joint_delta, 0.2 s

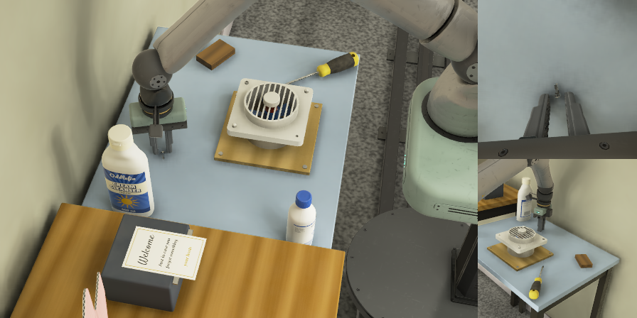R joints 4 58 29 79 -31 52 -78, 643 145 753, 0 0 -100, 93 36 0, 18. Torso joints 450. Camera 278 1111 1932, 13 -63 -77, -98 -20 0

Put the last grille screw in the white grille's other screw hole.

R498505497500498495501500
